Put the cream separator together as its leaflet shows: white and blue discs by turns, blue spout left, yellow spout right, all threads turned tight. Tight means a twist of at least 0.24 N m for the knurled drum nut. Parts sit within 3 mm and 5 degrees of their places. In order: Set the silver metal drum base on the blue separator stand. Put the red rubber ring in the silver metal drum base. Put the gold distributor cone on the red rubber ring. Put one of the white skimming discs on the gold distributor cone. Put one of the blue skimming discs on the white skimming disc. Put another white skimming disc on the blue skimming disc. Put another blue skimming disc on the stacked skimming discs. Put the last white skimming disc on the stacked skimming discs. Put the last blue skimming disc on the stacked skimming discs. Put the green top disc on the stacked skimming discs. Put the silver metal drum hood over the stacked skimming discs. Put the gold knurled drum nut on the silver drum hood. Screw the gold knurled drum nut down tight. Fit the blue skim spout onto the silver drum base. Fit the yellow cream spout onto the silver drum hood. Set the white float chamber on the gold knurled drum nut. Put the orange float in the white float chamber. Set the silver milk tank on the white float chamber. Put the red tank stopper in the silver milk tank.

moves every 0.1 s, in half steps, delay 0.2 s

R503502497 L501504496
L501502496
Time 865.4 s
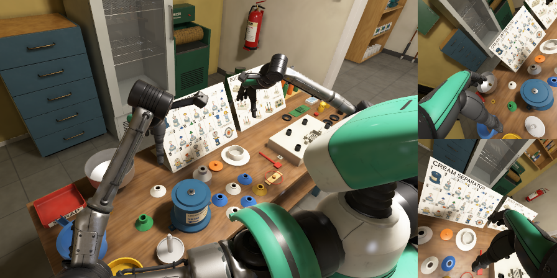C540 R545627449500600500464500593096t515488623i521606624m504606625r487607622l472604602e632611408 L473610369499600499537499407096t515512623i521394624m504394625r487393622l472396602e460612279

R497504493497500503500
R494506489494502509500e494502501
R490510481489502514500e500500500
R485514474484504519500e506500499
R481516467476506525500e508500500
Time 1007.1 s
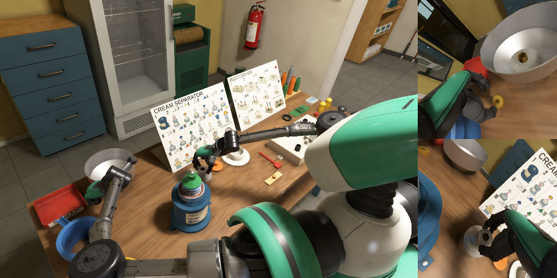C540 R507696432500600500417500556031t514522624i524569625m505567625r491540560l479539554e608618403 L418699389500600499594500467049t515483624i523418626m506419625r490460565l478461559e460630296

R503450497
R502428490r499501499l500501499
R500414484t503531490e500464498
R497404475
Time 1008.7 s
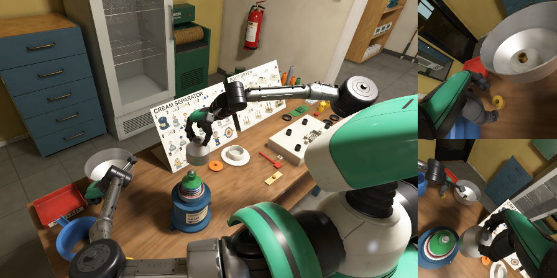C540 R501634407500600500417500556031t515522624i524569626m506568625r490543556l478542551e608585397 L418699389500600499594500467056t515489624i523418626m506417625r490460566l478461560e460630296

R485502427
R490540451e473530502
R497554479e482544515
R503544495
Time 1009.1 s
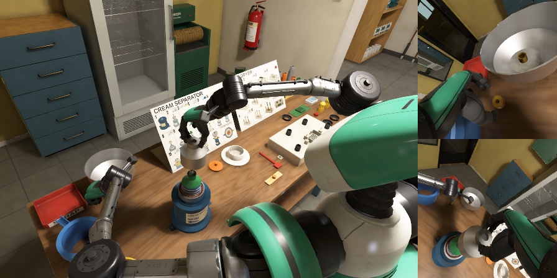C540 R497625392500600500417500556031t515522624i524569626m506568625r490543556l478542551e603580392 L418699389500600499594500467056t515489624i523418626m506417625r490460566l478461560e460630296

hold
R503502497
hold
hold
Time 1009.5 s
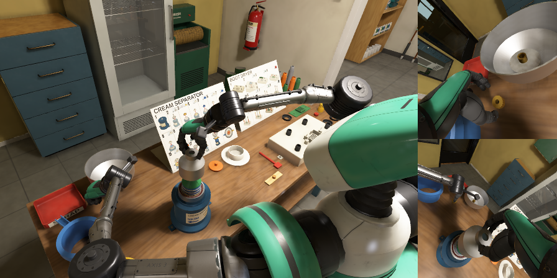C540 R497633390500600500417500556031t515522624i524569626m506568625r490543556l478542551e602585394 L418699389500600499594500467056t515489624i523418626m506417625r490460566l478461560e460630296

hold
hold
R504500499
hold
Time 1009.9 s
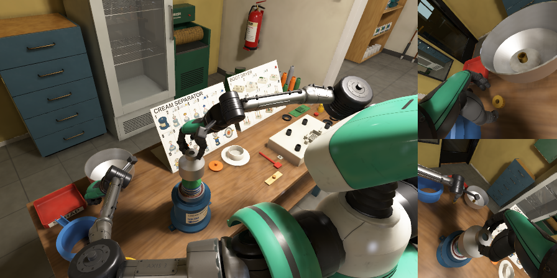C540 R497633390500600500417500556031t515522624i524569626m506568625r490543556l478542551e602585394 L418699389500600499594500467056t515489624i523418626m506417625r490460566l478461560e460630296

hold
hold
R502510498502500498500
R502522498
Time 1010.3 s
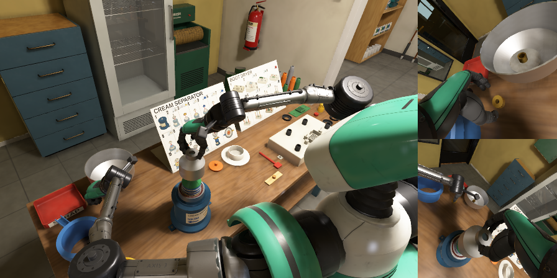C540 R497633390500600500417500556031t515522624i524569626m506568625r490543556l478542551e602585394 L418699389500600499594500467056t515489624i523418626m506417625r490460566l478461560e460630296

R502542498502500500500
R500554498
R502560498t503527492
R503554497
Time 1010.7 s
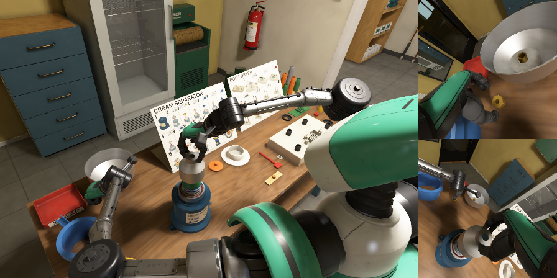C540 R497639390500600501417499556031t515522624i524569626m506568625r490543556l478542551e602586394 L418699389500600499594500467056t515489624i523418626m506417625r490460566l478461560e460630296

R503548497
R501540496
R501532496e494536509
R503524497e494536509
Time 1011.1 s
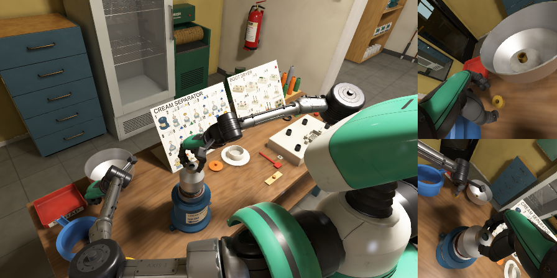C540 R497649390500600501417499556032t515522624i524569626m506568625r490543556l478542551e601591396 L418699389500600499594500467056t515489624i523418626m506417625r490460566l478461560e460630296

R503514497e494530507
hold
hold
hold
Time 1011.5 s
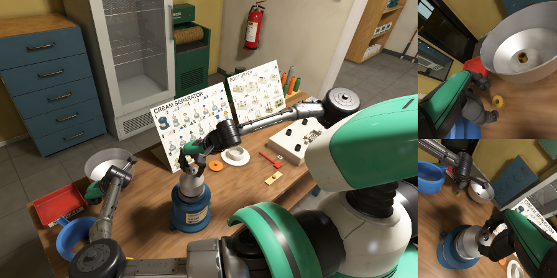C540 R497653390500600501417499556032t515522624i524569626m506568625r490543556l478542551e601595397 L418699389500600499594500467056t515489624i523418626m506417625r490460566l478461560e460630296

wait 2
R503502497
R503504497
R502508498
R500508498
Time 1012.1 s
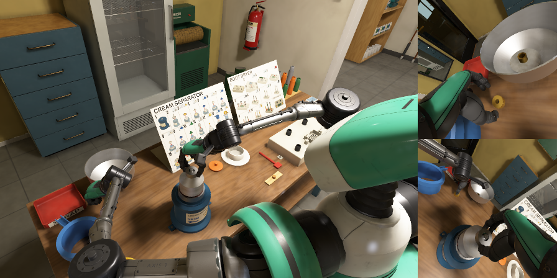C540 R497653390500600501417499556032t515522624i524569626m506568625r490543556l478542551e600596397 L418699389500600499594500467056t515489624i523418626m506417625r490460566l478461560e460630296

R500508498
R501506496
R503504497
hold
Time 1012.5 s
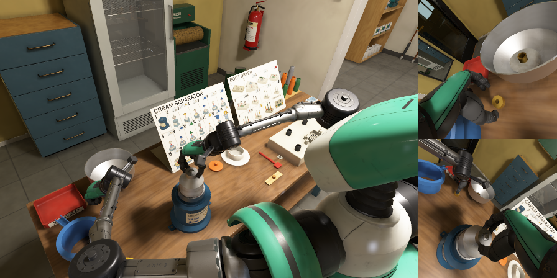C540 R497655390500600501417499556032t515522624i524569626m506568625r490543556l478542551e600596397 L418699389500600499594500467056t515489624i523418626m506417625r490460566l478461560e460630296

hold
hold
R503502497t502514497i499491498m500494498 L501524494t500493500i500505500m500506500
Rt499500500i500499500m500499500 L499546494t500488500i500511500m500511500
Rt500499500i500501500m500501500 L501558494t500488500i500512500m500512500
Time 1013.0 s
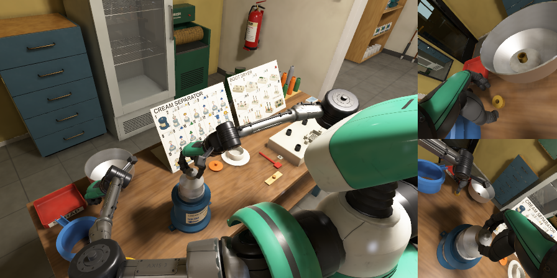C540 R497655390500600501417499556032t515522624i524569626m506568625r490543556l478542551e600596397 L418699389500600499594500467056t515489624i523418626m506418625r490460566l478461560e460630296

Rt500499500i500502500m500502500 L499548496t500489500i500513500m500512500
Rt500499500i500502500m500502500 L501534496t500490500i500506500m500510500
R501496496t500498500i500503500m500503500 L501520496t500495500i500503500m500505500
R500480498t500494500i499507500m500509500r500499504l501498502 Lt501498499i500504499m500501499
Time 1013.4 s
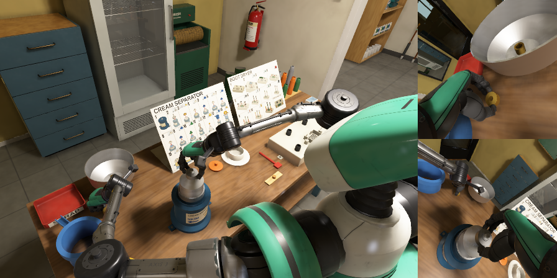C540 R497655390500600501417499556036t515519625i524572626m506570626r490543556l478542551e600596397 L417709389500600499594500467028t515476625i523432626m506433625r490460566l478461560e460634298

R500460498t500490500i499511500m500513500l500499503 L503508497t501491497i500507498m500504498r500500498l501500499
R505442503t500486500i500515500m500516500r500498507l500498506 Lt502485496i499510497m500507497r500500497l501500497
R511434513t500484499i500516499m500516499l500499504 Lt502482495i499511497m500508497
R529454545500504500500t500483499i500517499m500517499r500501503e530492513 Lr500500497l501500497
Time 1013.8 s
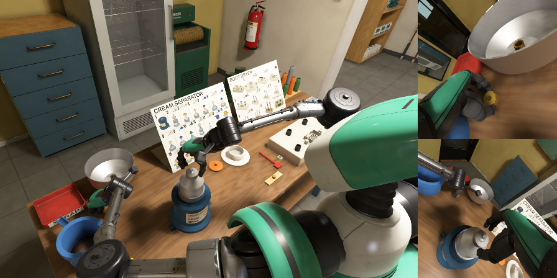C540 R497650390500600501417499556054t515512625i524581626m506581626r490542559l478541553e601595397 L417711389500600500594500467027t515476624i524433626m506434625r490460565l479461559e461634298

R547484576500506500500t500487499i500513499m500514499r500500502l501500502e548502523 L503502497r500500497
R559514595500508500500m500508500r500500502 L503496497t502483496l501499498
R561530595500508500500r500499502l500500502 L502488498r500500497l500500498
R559542593500508500500 L502470498
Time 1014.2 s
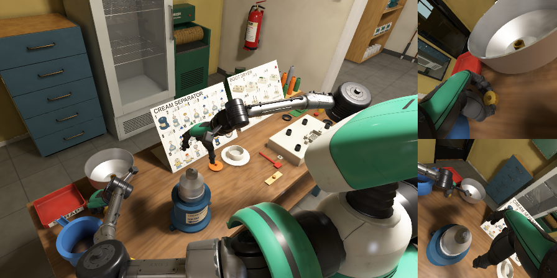C540 R503642401499600501419499559094t515492624i524601625m506601625r490541564l479539558e607592399 L417711388500600500594500467026t515475624i525433625m506435625r490460561l479461555e461634298

R558544591500508500500 L504448499r500499497l500500498
R558548591500508500500e543534518 L519430496
R556550588500508500500 L537420498
R556552588500508500500 L554414498r500499499l500499499
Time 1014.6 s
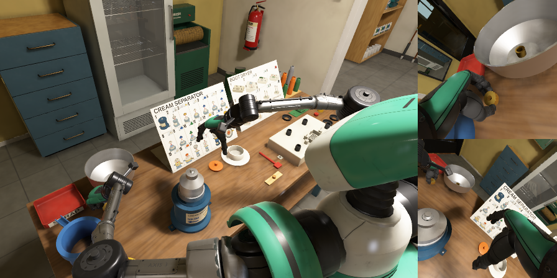C540 R515650420500600501422499563096t515491624i524602625m507602625r490541566l478539559e620597405 L418704388500600499594500467026t515475624i525433625m506435625r490460558l479460553e460632297

R556554588500508500500 L566414498
R555558586500508500500 L574416498
R553560584500508500500 L578420499t503483496r499499499l500499499
R553562584500508500500e509538504 L582422500
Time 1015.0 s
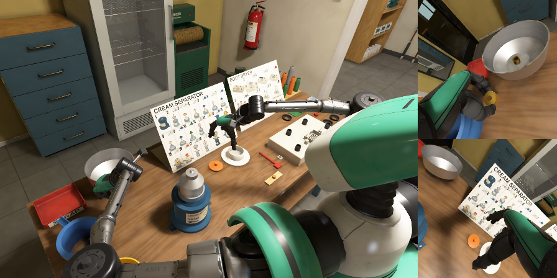C540 R526661438500600500426500567096t515491624i524602625m507602625r490540566l478539559e629603407 L429687388499600500594501467026t515475624i525433625m506435625r490459557l478459552e459627292

R553564584500508500500 L584424498
R552566581502508500500 L586426499e498496534
R551570577500508500500 L588428499
R548572572500508500500 L590430500
